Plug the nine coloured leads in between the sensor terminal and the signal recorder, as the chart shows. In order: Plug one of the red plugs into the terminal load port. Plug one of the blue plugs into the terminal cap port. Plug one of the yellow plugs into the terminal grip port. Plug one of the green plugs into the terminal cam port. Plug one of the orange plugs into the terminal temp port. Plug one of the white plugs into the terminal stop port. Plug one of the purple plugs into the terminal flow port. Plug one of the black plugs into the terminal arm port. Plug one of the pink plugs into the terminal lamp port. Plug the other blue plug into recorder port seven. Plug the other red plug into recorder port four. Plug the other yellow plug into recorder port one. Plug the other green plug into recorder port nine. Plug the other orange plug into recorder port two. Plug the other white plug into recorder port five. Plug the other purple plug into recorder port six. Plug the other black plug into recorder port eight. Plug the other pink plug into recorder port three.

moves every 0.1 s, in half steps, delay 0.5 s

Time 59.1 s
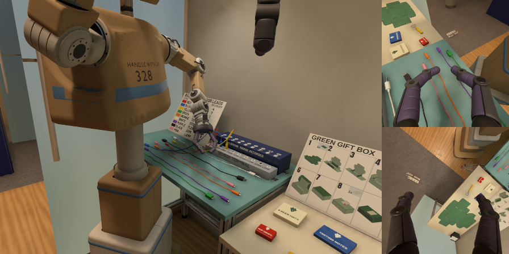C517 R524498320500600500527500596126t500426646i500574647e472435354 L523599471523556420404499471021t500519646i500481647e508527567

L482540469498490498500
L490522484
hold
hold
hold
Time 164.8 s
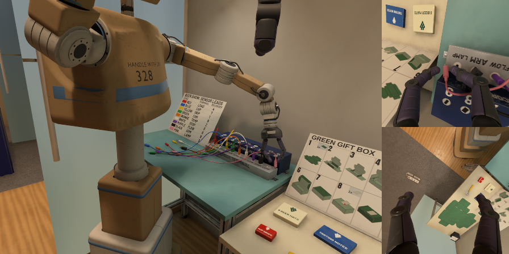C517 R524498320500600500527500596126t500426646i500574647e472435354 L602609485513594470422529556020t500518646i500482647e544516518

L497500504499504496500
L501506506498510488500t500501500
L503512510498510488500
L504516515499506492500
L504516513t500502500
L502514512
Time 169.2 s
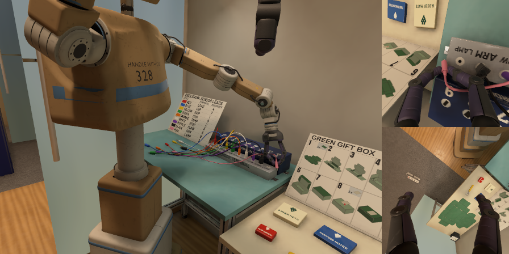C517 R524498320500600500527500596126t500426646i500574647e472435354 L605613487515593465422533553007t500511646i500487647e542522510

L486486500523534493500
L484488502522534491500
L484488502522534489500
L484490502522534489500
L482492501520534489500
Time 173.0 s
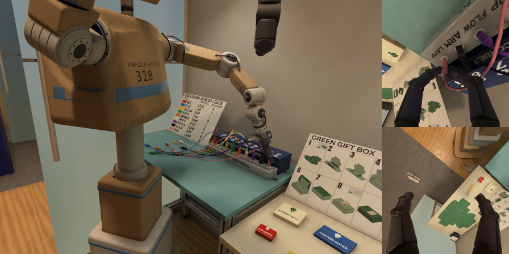C517 R524498320500600500527500596126t500426646i500574647e472435354 L598611488539592502500498600007t500511646i500488647e545509520

Lt500483492i500525487
Lt500474485i500537476
Lt500470481i500543470
Li500543470
hold
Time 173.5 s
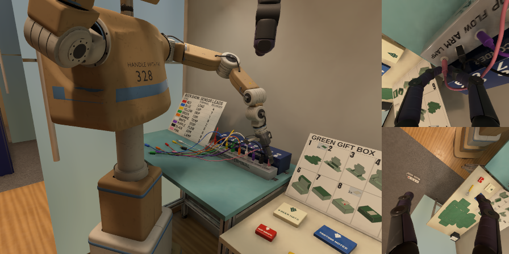C517 R524498320500600500527500596126t500426646i500574647e472435354 L598611488539592502500498600007t500511646i500488647e545509519

hold
L496502501
L496508501
L495510503
L495510503
L495510503
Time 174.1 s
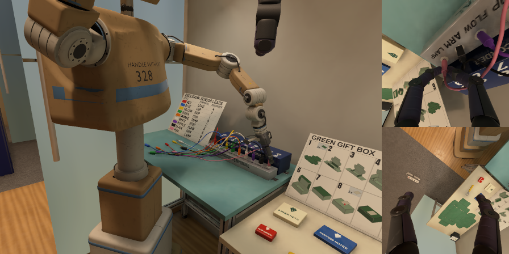C517 R524498320500600500527500596126t500426646i500574647e472435354 L598611488539592502500498600005t500510645i500488646e545509519

L495510503
hold
L495510503
hold
L493508503
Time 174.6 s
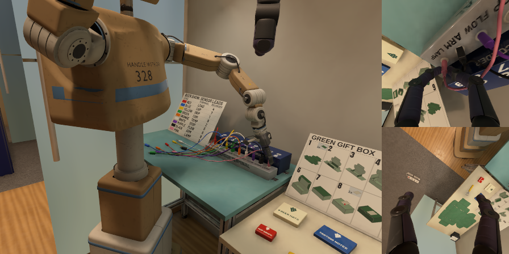C517 R524498320500600500527500596126t500426646i500574647e472435354 L598612487539592501500498600005t500509645i500488646e545510519

L495510503
hold
hold
hold
L493506503t500474485i500540474
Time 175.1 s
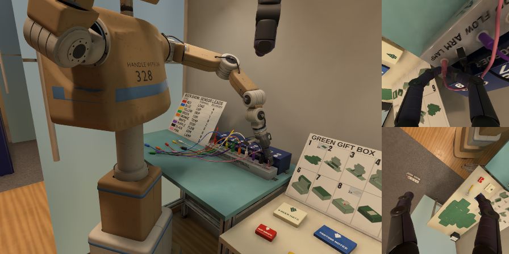C517 R524498320500600500527500596126t500426646i500574647e472435354 L598613488539592502500498600005t500509645i500488646e545511519

Lt500487493i500524487
L493504503t500503500i500503498
L493500505t500509501i500494500
L489486505t500509501i500493501
L485466504t500508501i500493501
L480442501i500497500
L474420498t500503500i500500499
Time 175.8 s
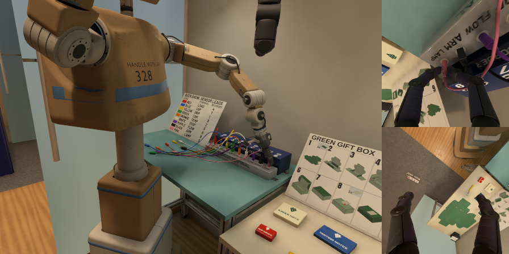C517 R524498320500600500527500596126t500426646i500574647e472435354 L598613487539592502500498600007t500511645i500488646e545511519

L467396493t500499500i500501500e503430523
L461380488502500502500t500498500
L452374483501500504500
L443382478t500499500
L421396470499498506500t500499500
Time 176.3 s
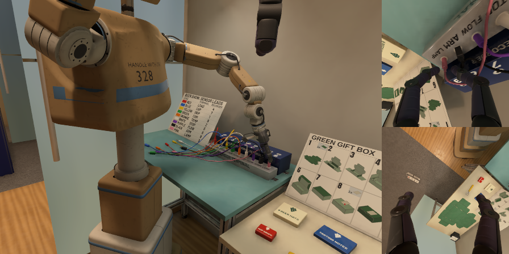C517 R524498320500600500527500596126t500426646i500574647e472435354 L595605488539592501500498600024t500521646i500481647e545503525

L402416462e494426469
L391438456501500504500e494418445
L385452455501500506500e490422432
L391462460e484426427
L410470469e483444435
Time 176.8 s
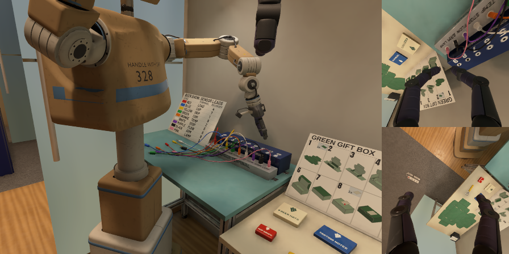C517 R524498320500600500527500596126t500426646i500574647e472435354 L582575483538593501500499600021t500519646i500482647e544484529

L430476478e485464449
L450484485
L471492492
hold
L496498501500500502500
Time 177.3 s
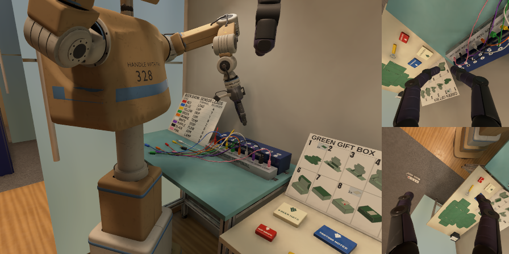C517 R524498320500600500527500596126t500426646i500574647e472435354 L554561472536593500500500600020t500519646i500482647e540465512

hold
hold
B500500505
B499501514
B498502525
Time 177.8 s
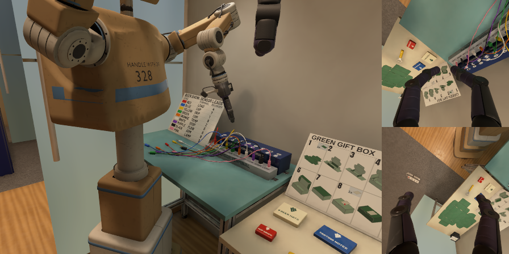C517 R524498320500600500527500596126t500426646i500574647e472435354 L546558469534594501500499600020t500518646i500482647e539461507

B498503535
B498503545
L499498504 B497504554
B496505560
B496505568
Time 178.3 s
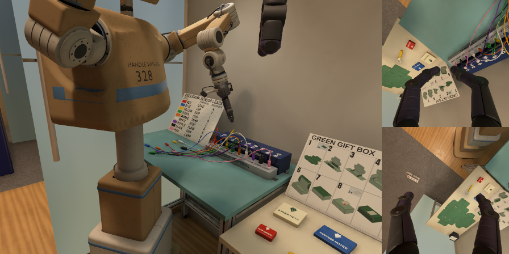C517 R528498323500600500523500597126t500426646i500574647e475435356 L544558473534594502496499600020t500518646i500482647e536462511

B495505573
B495506578
B495506581
B495506581
B495506580
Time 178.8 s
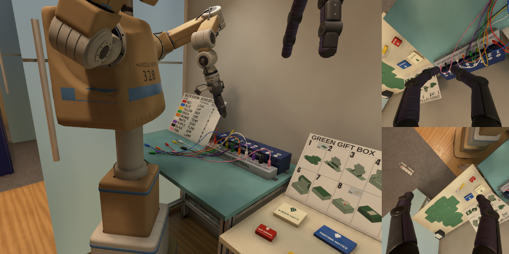C517 R548498341500600500506500600126t500426646i500574647e492435365 L537558492533594508478499598020t500518646i500482647e519462530

B495506578
B495505577
B495505572
B496505565
B496505559
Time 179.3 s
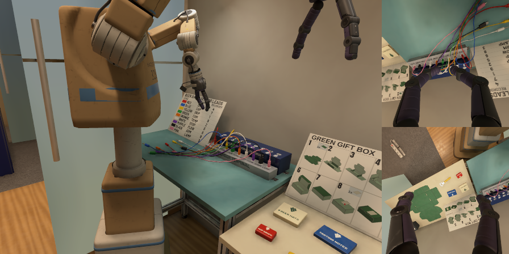C517 R571498378500600500476500597126t500426646i500574647e511435384 L517558519529594517451499587020t500518646i500482647e489461550

B497504552
B498503542
B498502533
B498502524
B499501513
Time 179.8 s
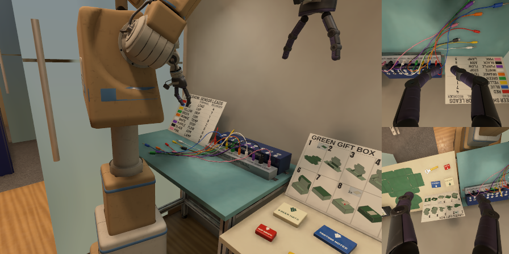C517 R583498419500600500449500586126t500426646i500574647e523435405 L491558538523594525428499569020t500518646i500482647e458462560

B500500506
B501501509
B501502519
B501502529
B502503539
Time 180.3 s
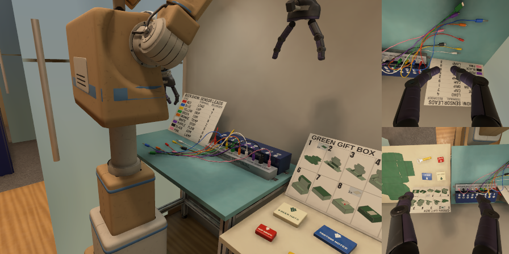C517 R584498435500600500440500580126t500426646i500574647e526435415 L480558543520594527421499561020t500519646i500482647e445462561

B503504549
B503505558
B503506565
B504506571
B504506575
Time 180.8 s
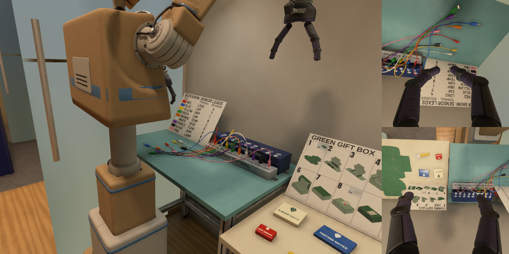C517 R585498445500600500435500576126t500426646i500574647e529435423 L474558547518594529417499556020t500518646i500482647e436462563

B504507578
B504507581
B504507582
B503507579
B504507578
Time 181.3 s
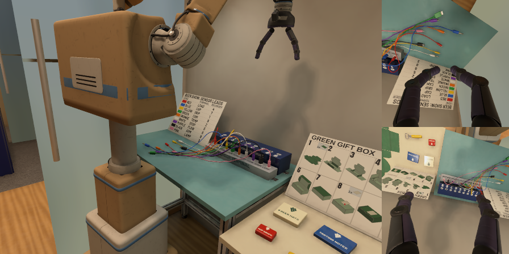C517 R582498487500600500417500556126t500426646i500574647e532435449 L447558556510594532405499532020t500518646i500482647e408462561

B504506573
B503506569
B503506563
B503505553
B502504546
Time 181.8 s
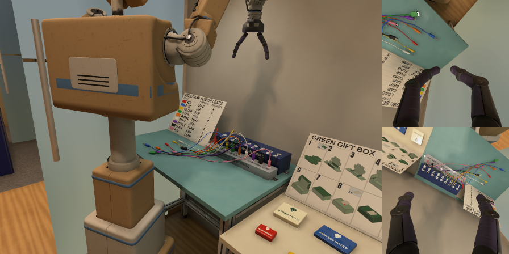C517 R566498527500600500405500532126t500426646i500574647e529435480 L419558557501594534400499506020t500518646i500482647e377461551

B502503536
B501502526
B501501516
hold
hold
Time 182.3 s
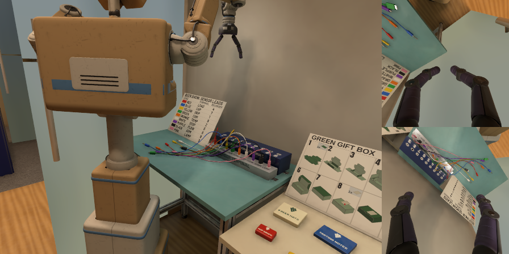C517 R545498557500600500400500510126t500426646i500574647e520435502 L394558552494594533402500482020t500519646i500482647e356461538

hold
hold
hold
hold
hold
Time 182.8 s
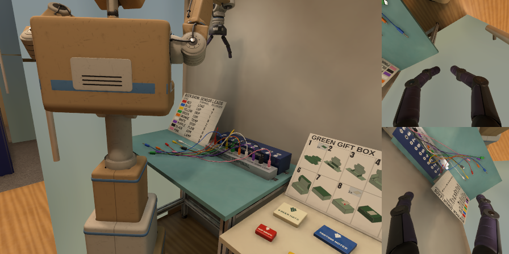C517 R537498565500600500400500503126t500426646i500574647e517435507 L388558550491594533403499476020t500518646i500482647e352462534

R499500496
R503502496496500497500
R505506495493498493500
R507512495491498491500
R509518495488498488500
R513520496486496486500
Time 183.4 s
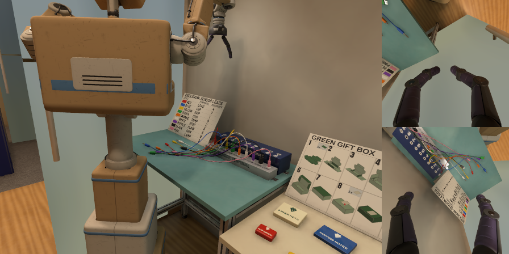C517 R538498565500600500400500503126t500426646i500574647e517435506 L388558550491594533403499476020t500518646i500482647e352462534

R515524494482496483500
R517528492479494481500e490536543
R519530493477492476500e489544547
R519532495473492474500e485548550
R517532494470490471500e481554550
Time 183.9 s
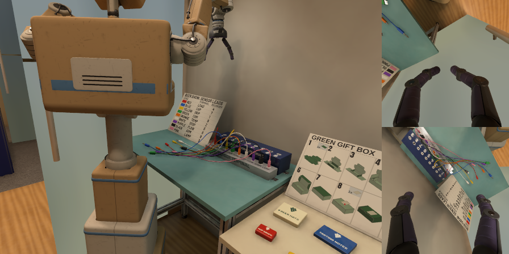C517 R541502564509599490400509500126t500426646i500574647e515438511 L388558550491594533403499476020t500518646i500482647e352462534

R517534494468488469500e479560549
R515536494466484469500e477568549
R510536497462482466500e475576547
R506538499461480464500e473586545
R502538502459478464500e472592540
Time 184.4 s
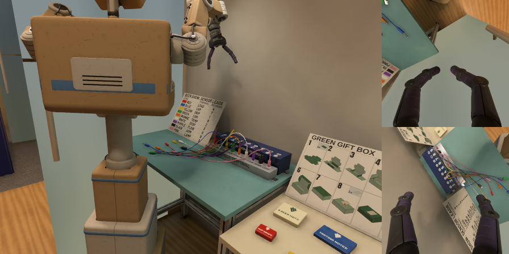C517 R547511563531590469405529489126t500426646i500574647e510449523 L388558550491594533403499476020t500518646i500482647e352461534

R497542506459474462500e469600536
R495546505462476458500e473608531
R495550503466480455500
R500554500473484452500
R509554495483488447500
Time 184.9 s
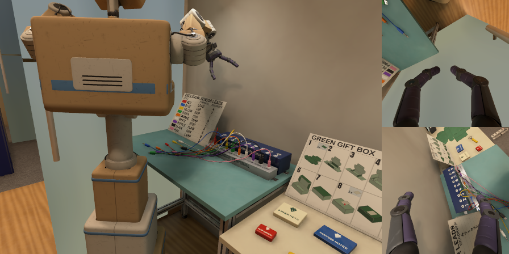C517 R551520563561561450421547460126t500426646i500574647e503469534 L388558550491594533403499476020t500518646i500482647e352461534

R520558489496488441500
R527558484507484434500
R529552484514478431500e504618474
R524544487514470433500e505610466
R511534495509460437500e508602459
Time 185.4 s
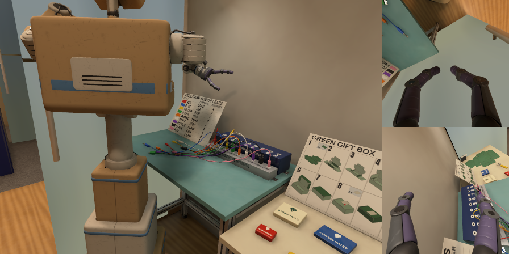C517 R551533565586514451453559435126t500426646i500574647e496497539 L388558550491594533403499476020t500518646i500482647e352461534

R495522505500452441500e508590457
R480510513490450446500e506578456
R467498519481454449500e506566456
R460484523477464450500e512552461
R458472528477474448500e519542468
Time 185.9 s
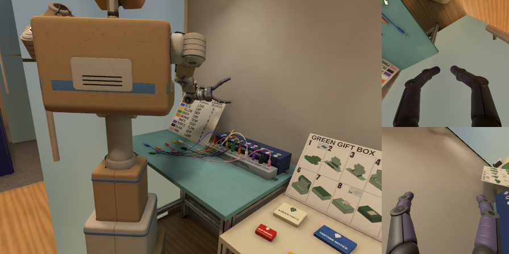C517 R557545564588464470510577438126t500426646i500574647e497527532 L388558550491594533403499476020t500518646i500482647e352461534

R465454531480488445500e528532476
R471434534484502443500e537522483
R471420536488510444500e542512490
R463418535492516444500e545508494
R453428532493518449500e545506494
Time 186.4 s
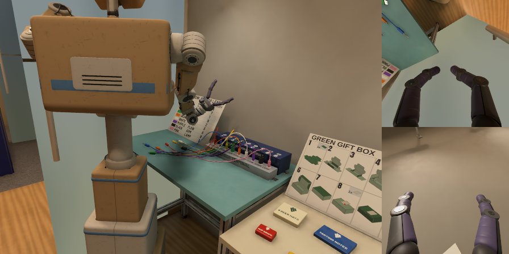C517 R548543571565425508564549441126t500426646i500574647e498543521 L388558550491594533403499476020t500519646i500482647e352461534

R439440530493516449500e546504492
R424454525493514449500e546504492
R410470519493512449500e546504490
R396492519488506446500e547508483
R383514526474494444500e549518467
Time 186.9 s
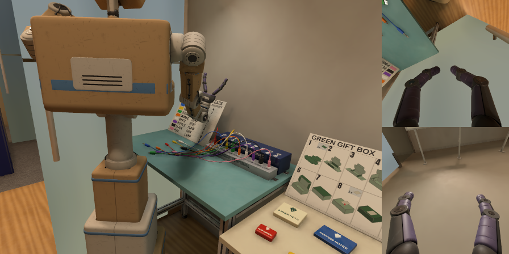C517 R536525582523404514573507432126t500426646i500574647e508547517 L388558550491594533403499476020t500518646i500482647e352462534

R392528531458482454500e543528452
R422524533449476473500
R457514532445478490500
R482506530445480504500e518526446
R499502524446484512500e516522448
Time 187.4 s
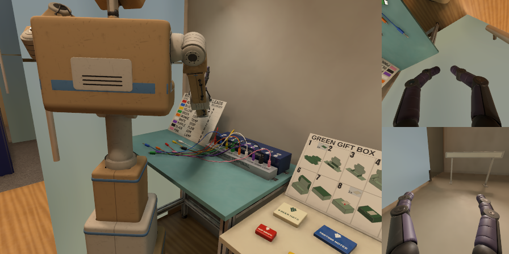C517 R510522590479406525564467430126t500426646i500574647e518551512 L388558550491594533403499476020t500518646i500482647e352462534

R510498518451490519500e513518451
R517498510452492525500e511518453
R520500503453494530500e509516453
R517504494457494530500e509512455
R506514487457492530500e511510455
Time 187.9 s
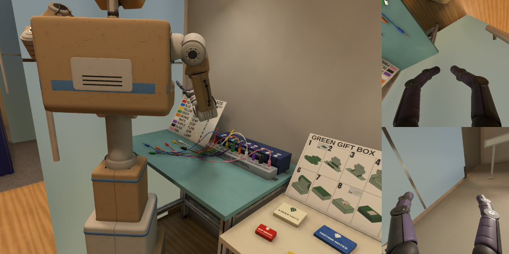C517 R497529599464428559572438469126t500425646i500574647e523559497 L388558550491594533403499476020t500518646i500482647e352462534

R489532478456488526500e512506455
R464554469450482523500e515504454
R434584456445472518500e521500454
R404620434440462510500e529496454
R384648407435456501500e535492455
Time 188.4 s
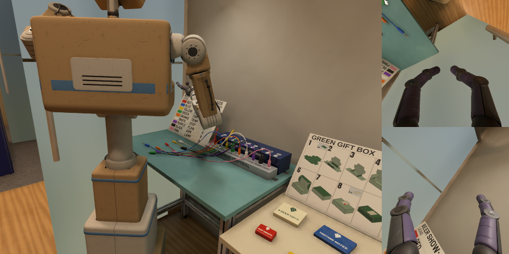C517 R501533600474451583588453500126t500425646i500574647e526563484 L388558550491594533403499476020t500518646i500482647e352462534

R389652387436456495500
R408638380443460492500
R430614385453464491500
R448592398463470493500
R461574409469476491500
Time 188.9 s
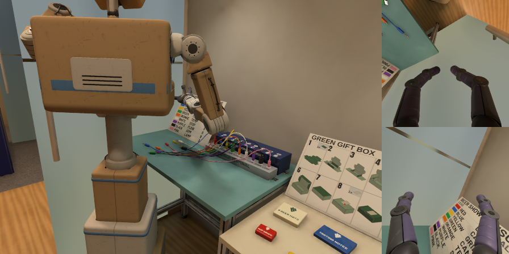C517 R478566582450499587585478549126t500425646i500574647e533563470 L388558550491594533403499476020t500518646i500482647e352462534

R472554427475482492500
R483536447482486495500
R492518469490492499500
R496504487
hold
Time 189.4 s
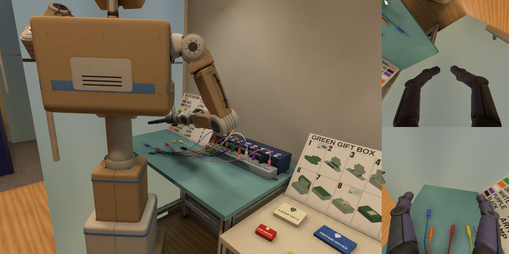C517 R462593554431533565567496574126t500425646i500574647e538560462 L388558550491594533403499476020t500518646i500482647e352462534

hold
hold
hold
hold
R498496498
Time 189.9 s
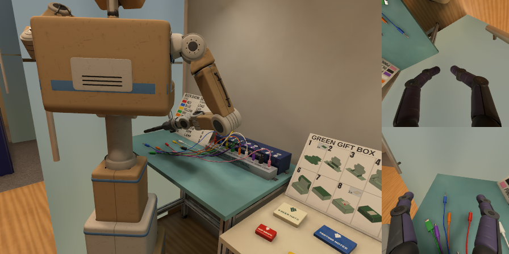C517 R460597549428537559564500577126t500426646i500574647e540560460 L388558550491594533403499476020t500518646i500482647e352462534

hold
R498496498
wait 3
R496514499t500512500i500488500
R492532503
R487550508500498498500t500511499i500489499
R486562510t500507499i500490499e474512527
R487566508t500506500i500489500e472512526
R489562505t500505500i500488500e473512522
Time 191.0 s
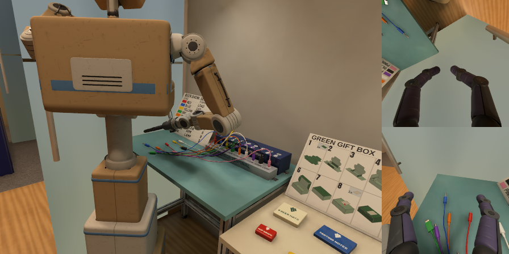C517 R459599549428537559564500577118t500432647i500567647e539560461 L388558550491594533403499476020t500518646i500482647e352462534

R494550501t500506500i500487500
R496534499t500507500i500488500
R498516500t500508500i500488500
R498504498t500508500i500488500
Rt500508500i500488500
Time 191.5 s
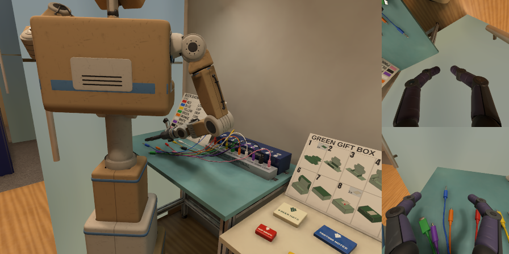C517 R456615551428537558563500578091t500444646i500552647e532563466 L388558550491594533403499476020t500518646i500482647e352462534

Rt500508500i500488500
Rt500509500i500488500
Rt500512500i500489500
Rt500512500i500495500
Rt500512500i500496500
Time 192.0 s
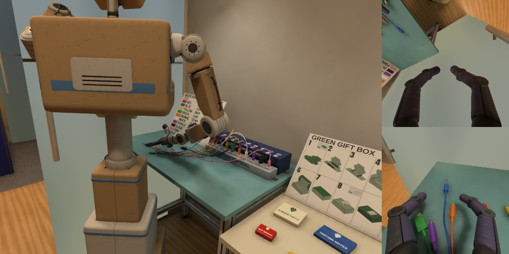C517 R456620551428538558563500578058t500457646i500532647e530564468 L388558550491594533403499476020t500518646i500482647e352462534

Rt500509500i500499500
Rt500507498i500487496
Rt500505500i500499500
R498498500t500509497i500487495
R489502508500502500500t500501501i500505502
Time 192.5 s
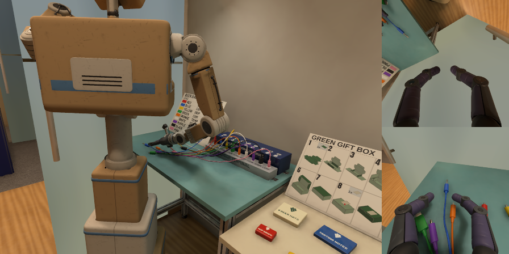C517 R456620551428538558563500578032t500472646i500521647e530564468 L388558550491594533403499476020t500518646i500482647e352462534

R479506517502504500500
R470508526502506500500
R465510531500506500500
R465514529500506500500
R470520526i500501500
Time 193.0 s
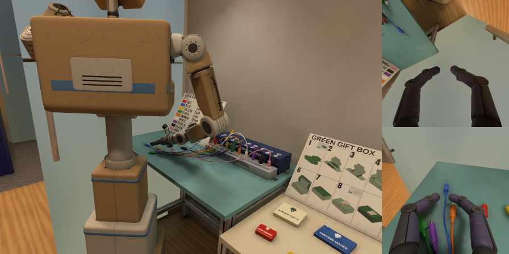C517 R455620552428538559563500577011t500483644i500511644e529564468 L388558550491594533403499476020t500518646i500482647e352462534

R479522517
R491520509
R496514501
R500508500
hold
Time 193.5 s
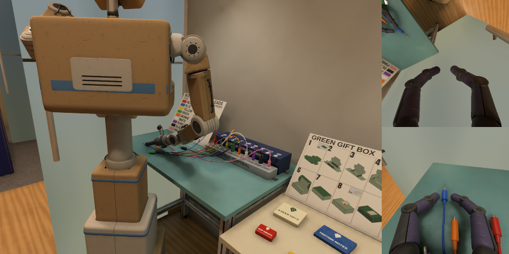C517 R447624560431537562567500574022t500480646i500519647e518567475 L388558550491594533403499476020t500518646i500482647e352462534

hold
hold
hold
R498504498t500505500i500495500
R498508498
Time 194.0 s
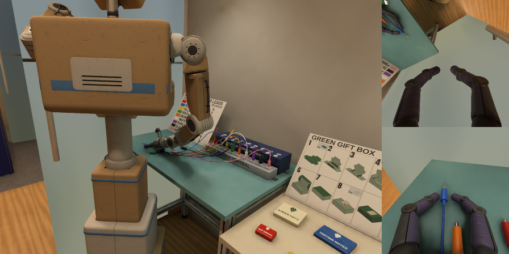C517 R446628562431537562567500574022t500480646i500519647e515567479 L388558550491594533403499476020t500518646i500482647e352462534

Ri500495500
R502508498t500505500i500494500
Rt500505500i500494500
R504506501t500506500i500494500
R504490501t500504498i500494497
R506472501t500512494i500484492
R508446499t500518491i500475486
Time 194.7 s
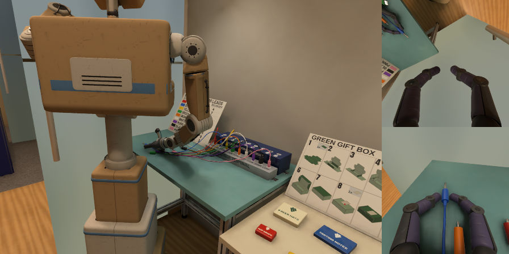C517 R445628561430536562567500575015t500483646i500515647e514566479 L388558550491594533403499476020t500518646i500482647e352462534

R522432491502498500500t500511495i500483492
R549426481500488498500t500509497i500486494
R578424477497476493500t500511495i500483492e607464503
R594430475492460489500t500514494i500480490e623442542
R603434474490446482500t500516493i500478489
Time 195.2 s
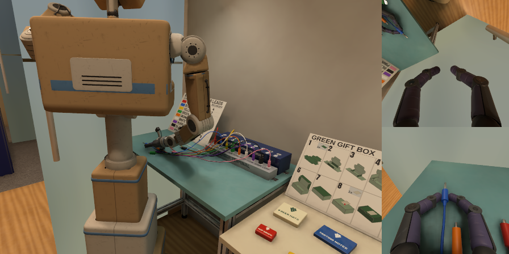C517 R446625562431537562567500574009t500486646i500512647e518567476 L388558550491594533403499476020t500518646i500482647e352462534

R607436473489438476500t500517492i500475487
R599440474490436474500t500519491i500473485
R593442475490438470500
R591440475495438467500e532402602
R587442474499438465500e521396594
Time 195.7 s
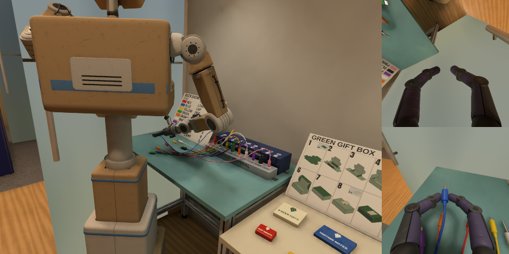C517 R463606556423545545550498587009t500486646i500512646e545555480 L388558550491594533403499476020t500519646i500482647e352462534

R587444474501440462500e512394585
R587452474506444460500e509396566
R589462472510444461500e508398546
R593470469516444458500e510408526
R594480467520448458500e516422504
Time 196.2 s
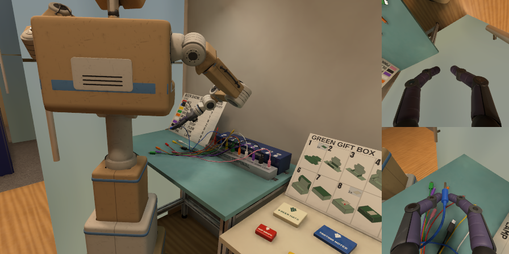C517 R491591548428570495490498599008t500486646i500511646e558531502 L388558550491594533403499476020t500518646i500482647e352462534

R596486467526450459500e524430485
R598490466530454462500e533440466
R601490460534456462500e539458439
R603492458539458465500e547480414
R611494457543460468500e548490378
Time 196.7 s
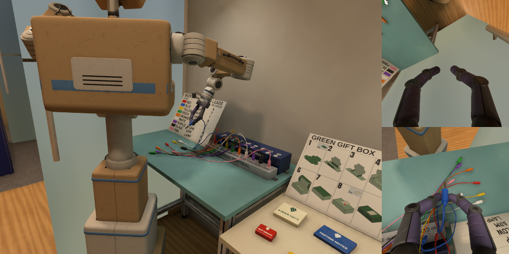C517 R517584540466592478443498582008t500486646i500511646e563506510 L388558550491594533403499476020t500518646i500482647e352461534

R615496456544462472500
R617494456544468476500
R620494455539474479500
R626494455526484486500
R623496459513494494500e482496400
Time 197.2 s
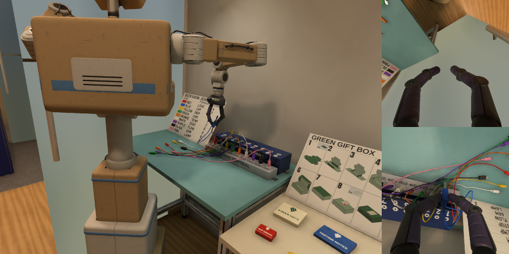C517 R546583531502600506415499552008t500486646i500511646e575497488 L388558550491594533403499476020t500518646i500482647e352462534

R623504463e486500439
R610514465e494502473
R585530472e499504496 Le502500502
R552542479
R522538491
